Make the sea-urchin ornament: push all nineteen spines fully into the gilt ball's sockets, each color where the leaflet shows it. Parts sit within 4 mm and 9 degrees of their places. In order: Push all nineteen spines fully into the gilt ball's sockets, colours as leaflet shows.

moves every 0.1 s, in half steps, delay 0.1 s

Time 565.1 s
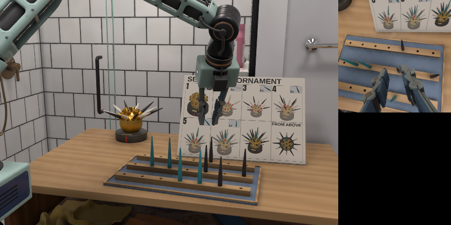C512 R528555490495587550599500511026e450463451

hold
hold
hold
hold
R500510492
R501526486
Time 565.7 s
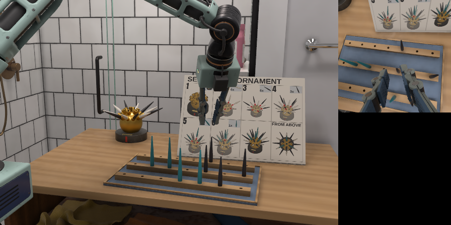C512 R528555490495587550599500511026e450463451

R500550494501502501500
R500570508
R498584518
R497590521
R497582521500502500500
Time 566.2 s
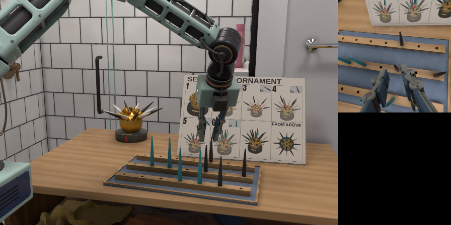C512 R528572491495586550599500510026e456470454

R498572518e520534522
R498558515
R498548513499500499494
R500536508
R500522506
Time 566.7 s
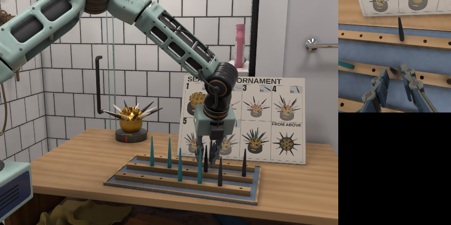C512 R527589495495586550600501509021e461477458

R500512503
hold
hold
R500498500500500500480
hold
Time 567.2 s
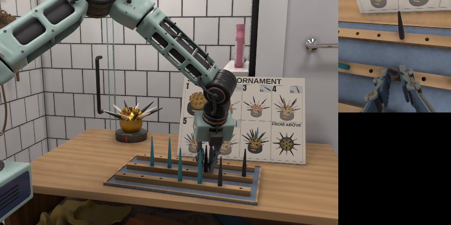C512 R527591496495586550600500509020e461478458

hold
hold
hold
hold
R500486500
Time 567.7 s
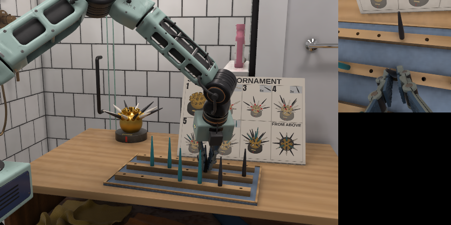C512 R527591496495586550600500509011e461478458

R500468500
R500446500
R499430501
R487416512
R473412527
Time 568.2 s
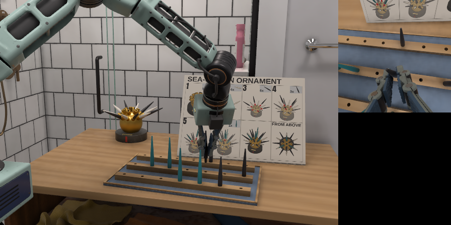C512 R526575497495586550600500509011e455470456

R456420547500498497500
R443436559500496494500e431454511
R433452566498496489500
R428462570494494481500
R427468571493492477500
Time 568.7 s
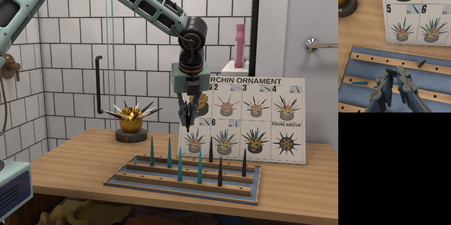C512 R511559512502587548599491512011e435457457

R424474574493492477500
R424480574491492475500
R424484574491490475500
R424488574491490475500
R424492577491492475500
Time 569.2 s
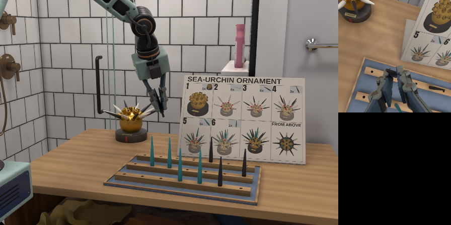C512 R489554532519589543593470522011e414450457

R424492577491492475500
R421494577491492475500e417514537
R421496577490492474500
R421498579489492475500
R425500578489492475500
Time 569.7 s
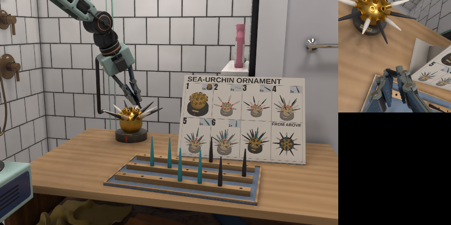C512 R468553552536586536582452531011e392454467

R424502580489490475500
R424504580489492475500
R425506581489492475500
R426510583487492477500
R431512581488492478500
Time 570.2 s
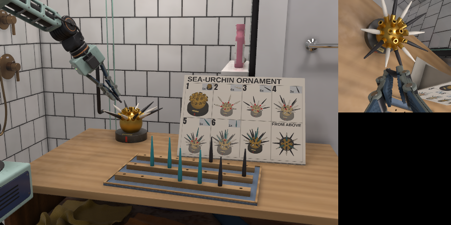C512 R448554574553580530566439544011e370472480

R435516583488492478500e452592551
R440522586488494478500
R450534588490494482500
R464544586492494488500
R492550569496496493500
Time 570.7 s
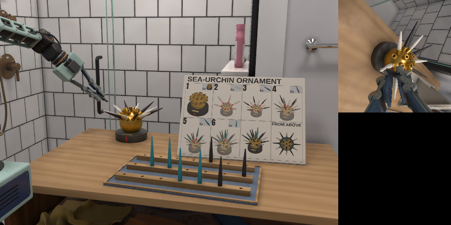C512 R433561596565572524553434554011e366498496

R514548549
R522540531
R522528515
R514512506
hold
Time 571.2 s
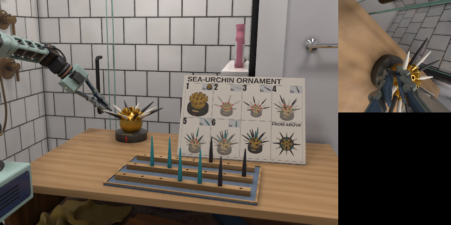C512 R437570604566571524552434554011e373509502

hold
hold
R506502497
R514506495499502501500
R519508494
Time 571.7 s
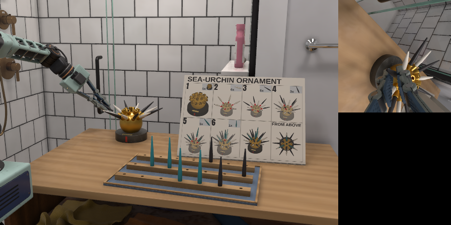C512 R438571604566571524552434554011e374509502

R516508494500502503500
R512506495
R511506498
R511506498
R511506498
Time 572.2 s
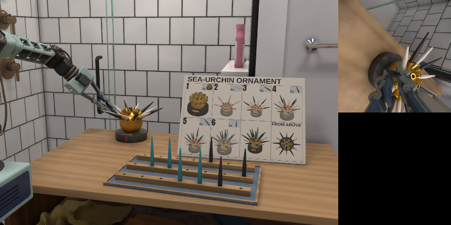C512 R442573603565572523553435554011e375508502

R511506498
R514508495
R517510495
R513508496
R509506498
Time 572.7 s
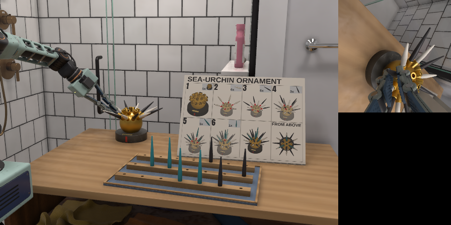C512 R446575602565572524553434554011e376508503

R504502499
hold
hold
R504502499499502499510
R504502499499502499509
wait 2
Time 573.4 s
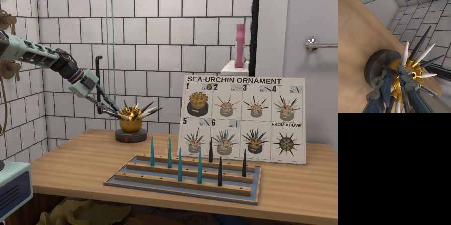C512 R446575602566572522553435553020e377509503

R492492500
R480480496501498501500
R467464490501498501506
R456450484
R459438472e459454470
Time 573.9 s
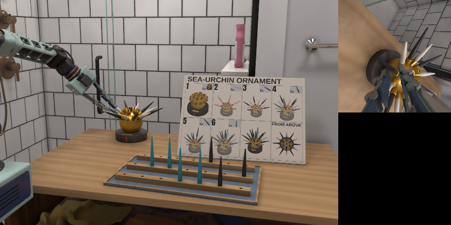C512 R441569600565572524553434554022e371503500

R477430453501500504500e457434458
R509432435507500510500e473408446
R546448426510502518500
R572468422512502522500
R583480422513500526500
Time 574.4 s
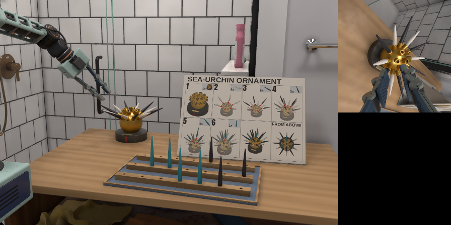C512 R443554585558576528559437550026e369479486

R586490425514500528500
R589496425514500528500
R586502428513500529500e606432450
R586504428513500529500e613444449
R587506427513500529500e616456447
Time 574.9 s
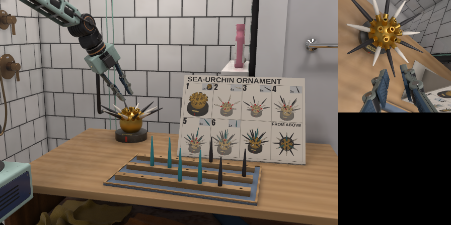C512 R466552565536584539574448543026e396458472

R585508427513500529500e612472448
R586510425513500529500e607484452
R585512427513500529500e598498460
R589514425514500530500e596508470
R587516427514500530500
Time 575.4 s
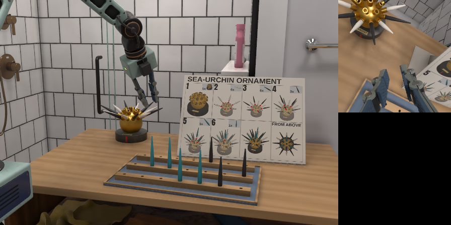C512 R489555546514586550586465537026e424454461

R586518428513500529500
R586518425513500529500
R586518428513498529500
R586518428513498529500
R584520429511500527500
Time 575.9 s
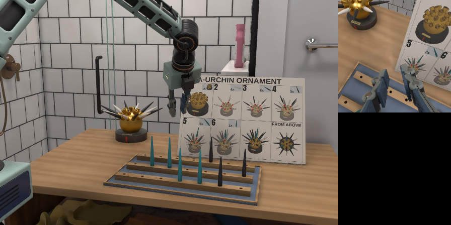C512 R513559527490580560592485535026e450466456

R582518429511500525500
R576516435509500519500
R570516440505500512500e565568476
R552512456503500506500
R538510468
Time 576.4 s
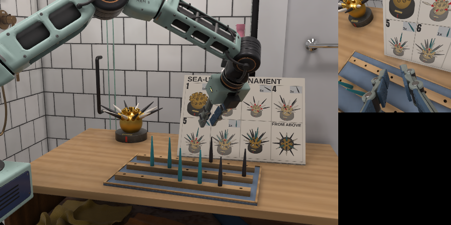C512 R534563509476572565594500535026e470484449

R525506480
R509502492
hold
hold
hold
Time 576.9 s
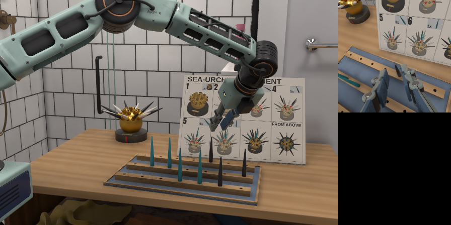C512 R538564506476572565594500535026e473487447

R500514506
R497530511
R495554518
R492568524500502500500
R492574526
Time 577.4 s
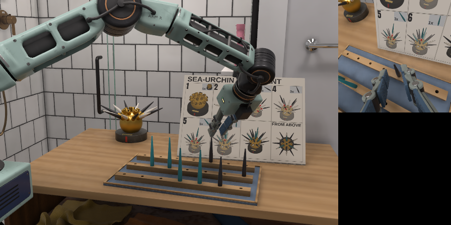C512 R537572509476572565594500535026e474491449

R490570525
R492560521
R493546517500500500494
R495534512
R498524510
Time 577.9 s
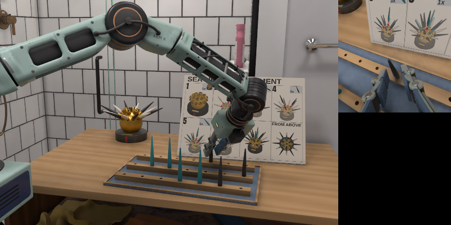C512 R535588514475572565594501535021e476498452

hold
R499502501
R500500500500500500480
R500500500
hold
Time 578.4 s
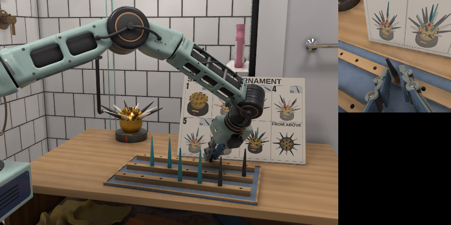C512 R535591515476572565594500535012e477499452

hold
hold
hold
R500482500
R500464500
R500442500e484470503
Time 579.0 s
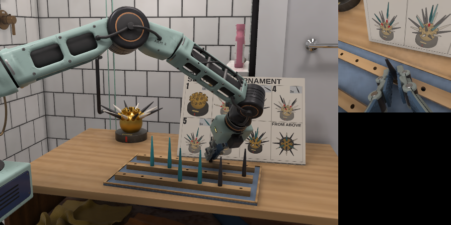C512 R535589515476572565594501534011e476498452

R496430504500500500500
R483416520499500499500
R465412539497500497500
R449422557495502494500
R437438568493504493500
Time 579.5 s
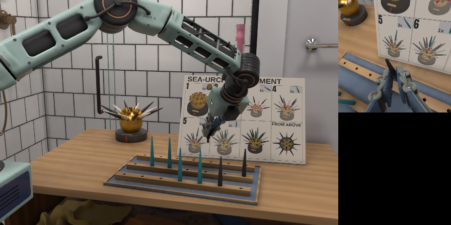C512 R529568521478573565594499534011e465481455

R432452574491506490500
R431460579489506488500
R428466581489506488500e419454538
R425472581489506488500
R425478581489506488500
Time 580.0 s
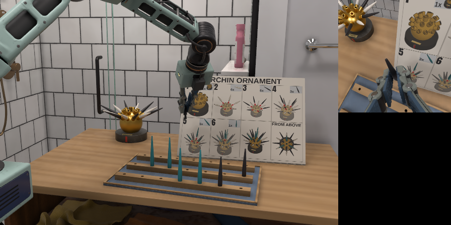C512 R510556542489580559595492529011e443467464

R426478583489506488500
R423480585491506487500
R423482585491506487500
R425484584491508487500
R425486584491508487500
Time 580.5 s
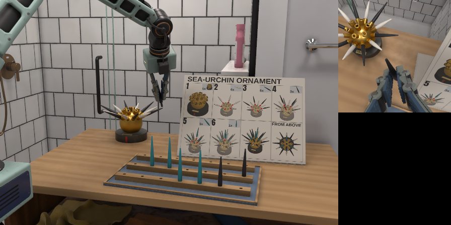C512 R490551564502586551596483524011e425463473

R422490587492506485500e427518547
R425494584492506485500e429528550
R425500584494506487500e434538552
R423504585492506488500e439550555
R423514585492506488500e449558554
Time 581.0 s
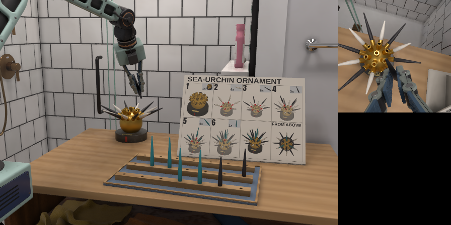C512 R469549586516589543594473520011e406473487

R431524581495506488500e462564550
R445534571e481564544
R462538559e495560537
R485538540
R499534525
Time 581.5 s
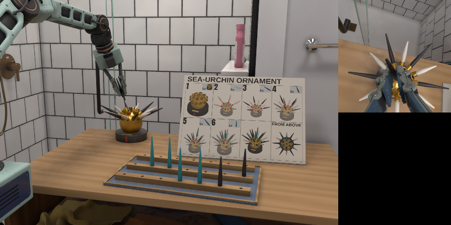C512 R454557605524589539593468518011e402490499

R504520510
R501504501500500500500
hold
R500500500
R500502500
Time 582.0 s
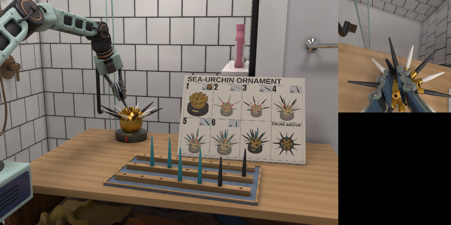C512 R454560607523589539593468518011e403492500

R502506496
R502510493499500499500
R503512494
R505514493
R506516492
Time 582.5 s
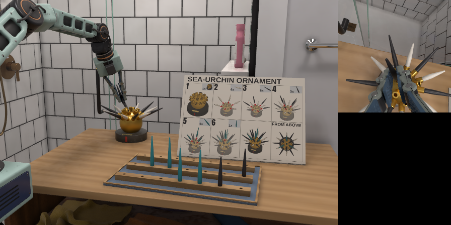C512 R455563606524589539593467518011e402491499

R506514495
R507516493
R507514493
R504508496
hold
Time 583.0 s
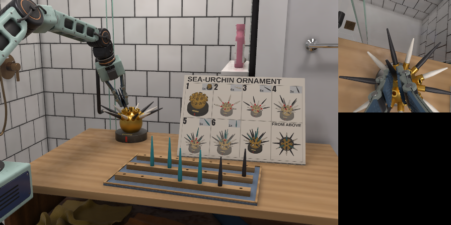C512 R456566605524589539593467518011e402491499

hold
R501502499499500501510
R501502499499500501509
hold
hold
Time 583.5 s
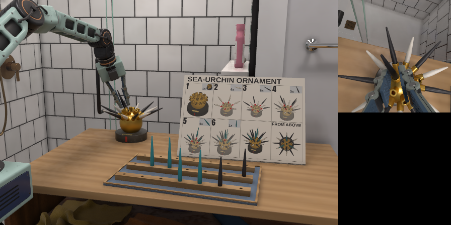C512 R457567604523589538593468518020e403491499

R497492497
R493480493
R498466477501500499506
R509458459
R530458438501500501500
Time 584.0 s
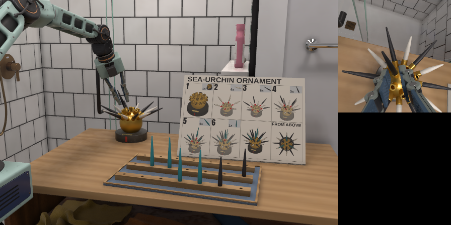C512 R457561599524589539593467518026e400484495

R548464425506502503500
R560472414507502505500
R566480411508504506500e530436444
R568486412510504508500e538444444
R568492412511504509500e547450442
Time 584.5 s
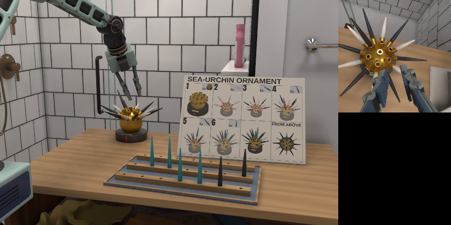C512 R470554580521587545594470514026e405468483

R570494410511504509500e551458440
R570500410511504509500
R568502412510504508500
R568504412510504508500
R567506410511502509500
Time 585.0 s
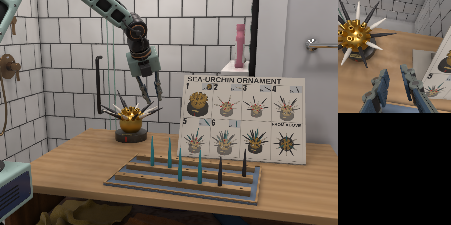C512 R491554554516582554597476507026e422456464

R568508412511502509500
R567510413511502509500e547498463
R565510414511504509500e545504470
R570514410511504509500
R567512413511502509500
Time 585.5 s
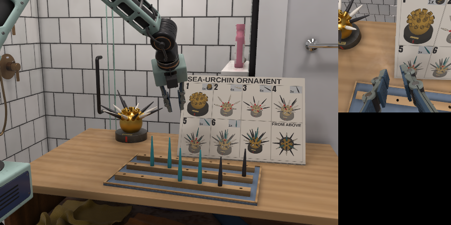C512 R509556530511577563599484502026e436456454

R568514412511502509500
R568514412511502509500
R567514413511504509500
R568514414511504509500
R567514413511502509500
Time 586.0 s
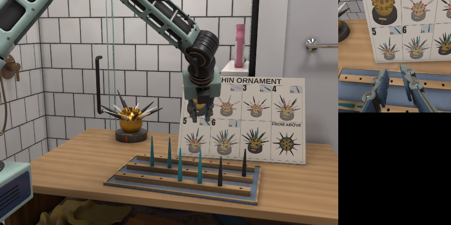C512 R528559507506571570600493499026e452462446

R567516413512502508500
R567516413511502506500
R567514416508502506500e560552468
R562512423507502505500
R553512431
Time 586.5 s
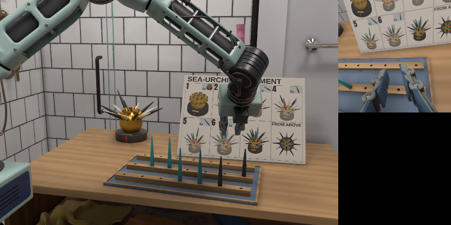C512 R546563484502565576600499497026e468475436

R543508446501502501500
R529506463
R518504478
R509502489
hold
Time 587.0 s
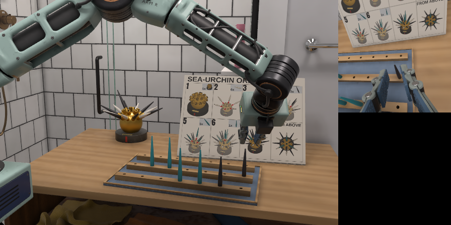C512 R554564475502565576600500497026e474482431

R499500501
hold
hold
R500514506
R499530514
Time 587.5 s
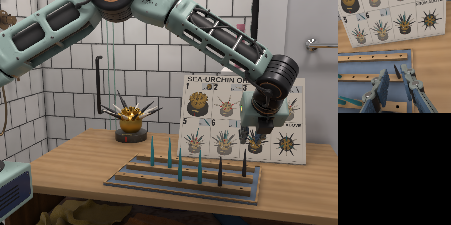C512 R554565475503565576600500496026e474482431

R499552525503500500500
R497566532
R500572533
R500568533
R500560527
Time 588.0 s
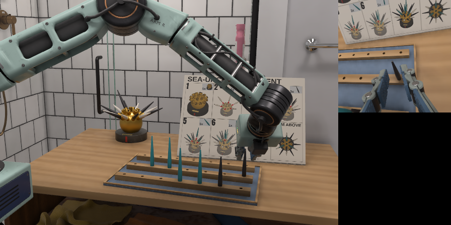C512 R553582483502564577600500497026e478490434

R500548521500500500494
R501532516
R501522510e504514513
R500512506
hold
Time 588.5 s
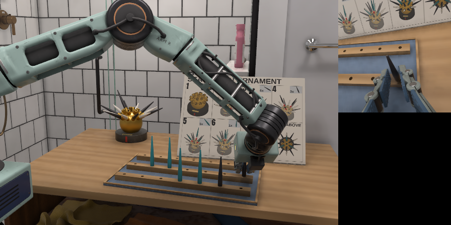C512 R553591487502563577600500497020e481496437

hold
R501498499500500500480
hold
hold
hold
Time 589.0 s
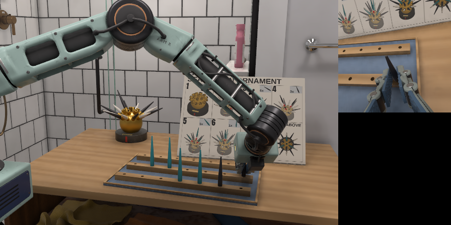C512 R554590487502563577600500497011e481496437

hold
hold
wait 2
R500484500
R500466500
R497444500
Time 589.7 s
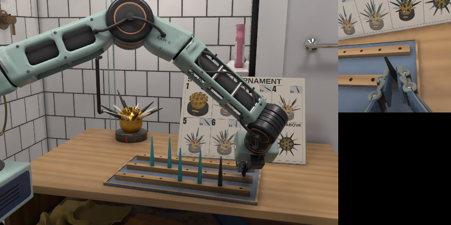C512 R554587487502563577600500497011e480494437

R496430504
R485418525
R469416547500500503500
R454426568497502506500
R448440579497504508500
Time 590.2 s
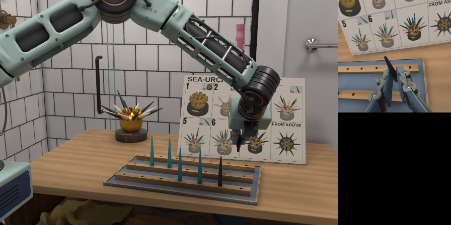C512 R547567496502564577600502496011e470479440

R444450588495504512500
R443460586495502515500
R441464590498502515500e455474543
R438468593496504514500e455478543
R438472593495504515500
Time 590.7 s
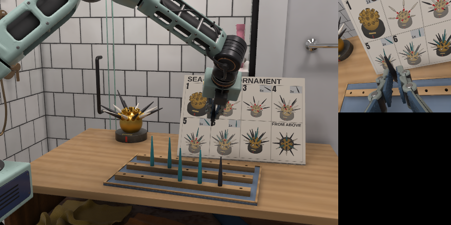C512 R531556520496567574599514492011e457469451

R439474590495506515500
R438476593496506514500
R437478594495504512500
R438480593495504512500
R437484594496506514500
